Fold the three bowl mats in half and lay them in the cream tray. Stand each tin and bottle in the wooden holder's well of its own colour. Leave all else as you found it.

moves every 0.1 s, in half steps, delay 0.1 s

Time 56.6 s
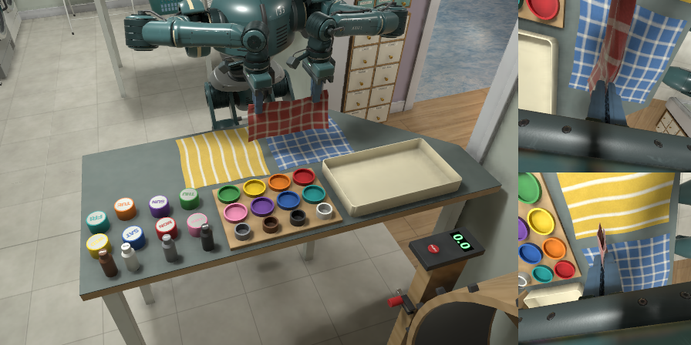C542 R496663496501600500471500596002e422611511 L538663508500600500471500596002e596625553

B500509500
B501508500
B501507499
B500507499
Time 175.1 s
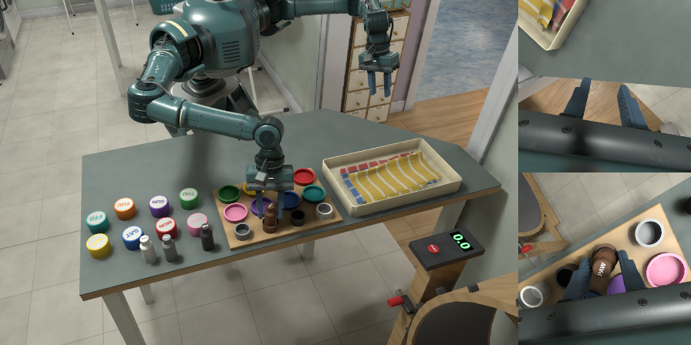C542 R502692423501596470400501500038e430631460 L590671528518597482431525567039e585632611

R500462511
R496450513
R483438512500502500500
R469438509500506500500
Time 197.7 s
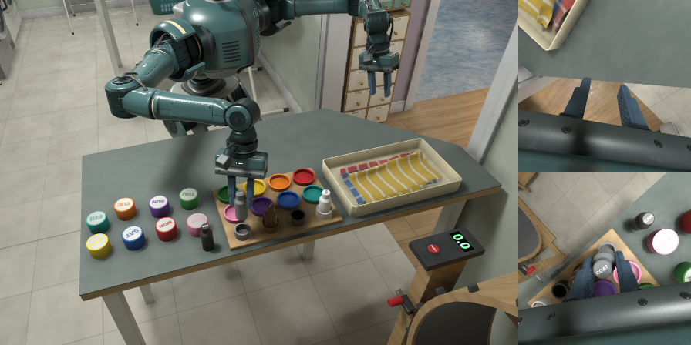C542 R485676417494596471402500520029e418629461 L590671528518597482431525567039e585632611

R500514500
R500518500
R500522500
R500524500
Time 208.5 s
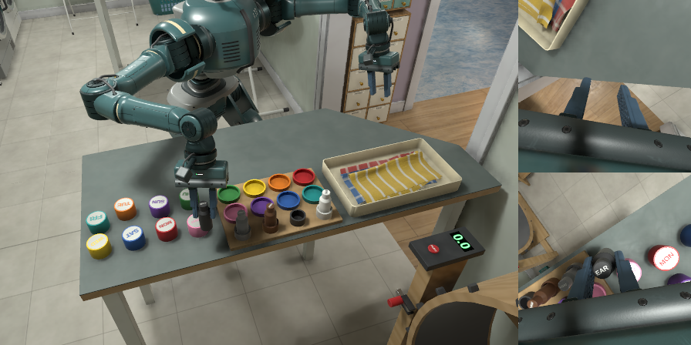C542 R466673410499596470400501506029e403632466 L590671528518597482431525567039e585632611

R547454514500504500500
R556472517500504500500
R557490518500504500500
R560498518500506500500
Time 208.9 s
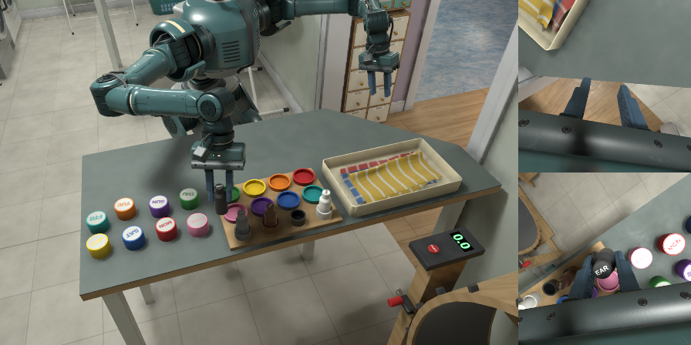C542 R477667414498596471400501509029e412628463 L590671528518597482431525567039e585632611

R563500518500508500500
R567500520500508500500
R570500522500508500500
R571500524500510500500e564484497
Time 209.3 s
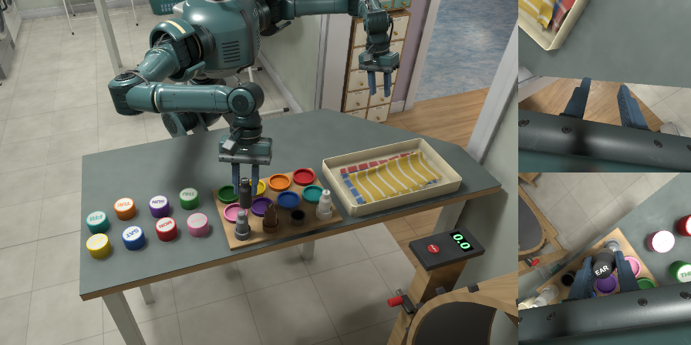C542 R492667419496596471401500515029e425626461 L590671528518597482431525567039e585632611

R568500521499510499500
R566500521499508499500
R563502521500506500500
R560508518500506500500
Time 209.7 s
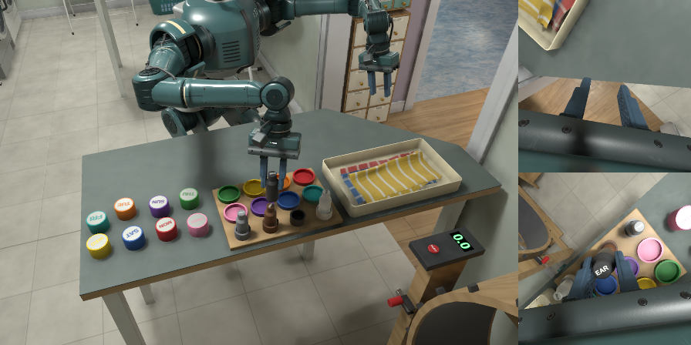C542 R507667423494596471402500522029e439624461 L590671528518597482431525567039e585632611

R554516516
R544528512500504500500
R536536512
R527532509
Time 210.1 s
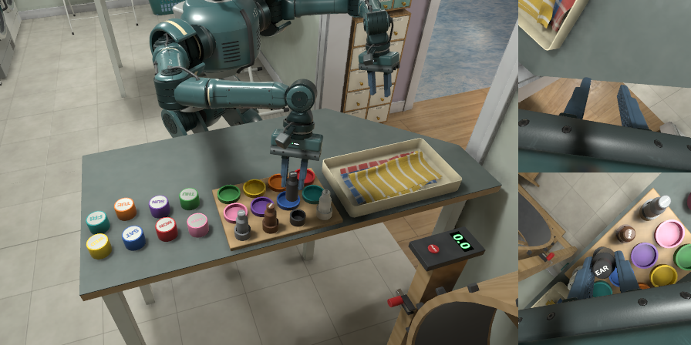C542 R517673427492596472403500525029e449626462 L590671528518597482431525567039e585632611

R517524505499500499500
R509512503
R501504501500500500500
hold
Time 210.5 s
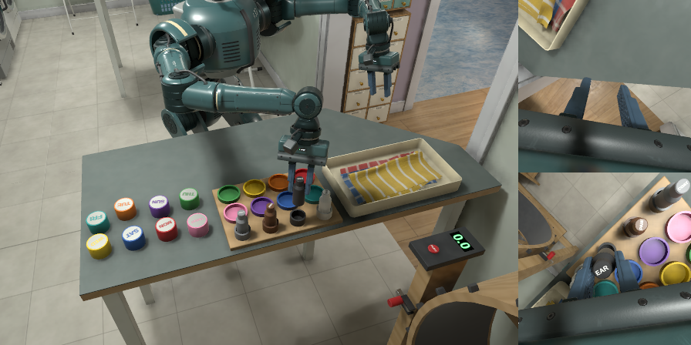C542 R519676427493596471403500525029e451627463 L590671528518597482431525567039e585632611

hold
R500502500
R500508500
R500514500
R500518500
R501520501
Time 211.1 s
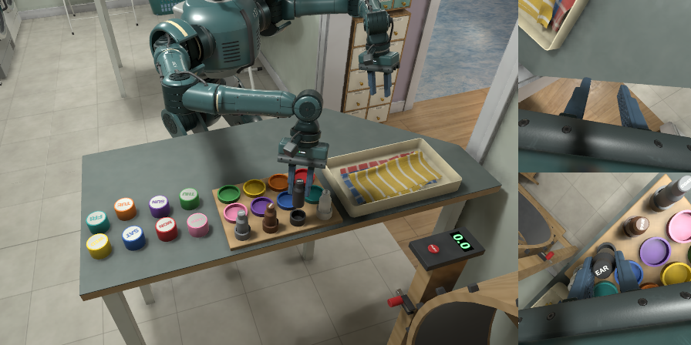C542 R519679427493596472403500525029e451628462 L590671528518597482431525567039e585632611

R503522500
R501522499
R500520500
R501514501
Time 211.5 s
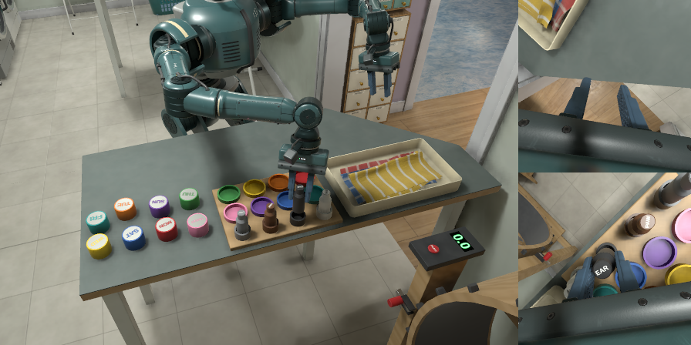C542 R520684427493596471403500525029e451630462 L590671528518597482431525567039e585632611

R501510501
R500506500501500501500
hold
hold
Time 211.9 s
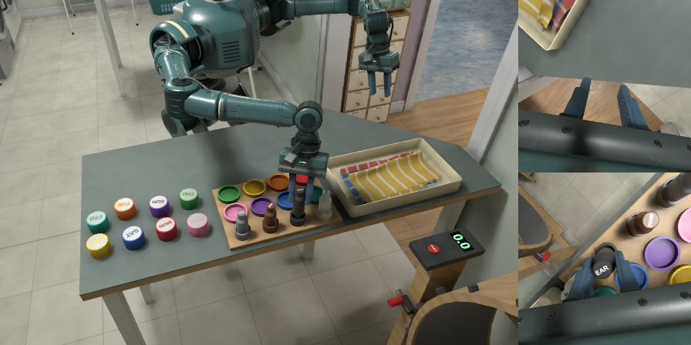C542 R520685427492596472403499525029e451631462 L590671528518597482431525567039e585632611

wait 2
R500502500
R500506500
R500508500
R500510500
R500510500
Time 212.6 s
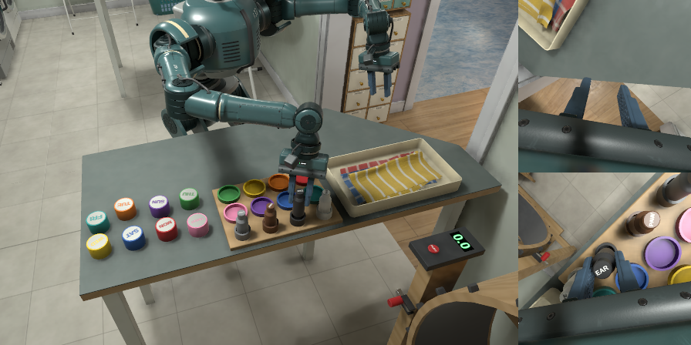C542 R520687427492596472403499525029e451632462 L590671528518597482431525567039e585632611

R500510500
R500510500
R501512501
R501510501
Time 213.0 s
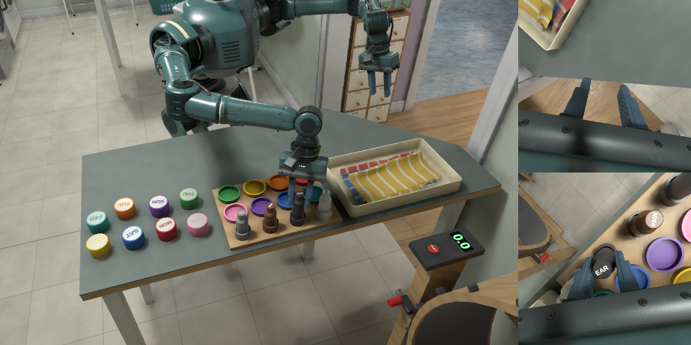C542 R520689427492596472403499525029e451633462 L590671528518597482431525567039e585632611

R501510501
R500510500
R500510500
R500510500
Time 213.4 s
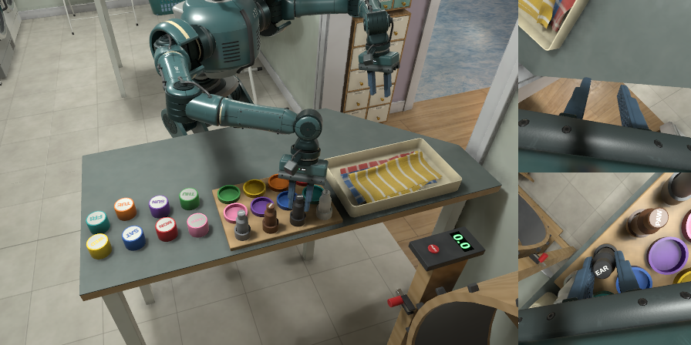C542 R520691427492596472403499525029e452634462 L590671528518597482431525567039e585632611

R501510501
R501510501
R501508501
R500500500
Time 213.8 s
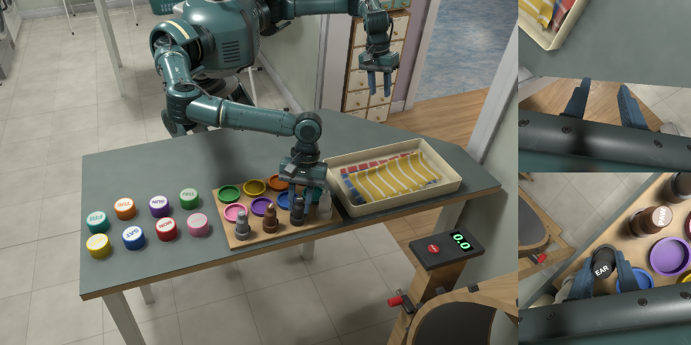C542 R520693427492596472403500525029e452634462 L590671528518597482431525567039e585632611

hold
hold
hold
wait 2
R501500501500500500510
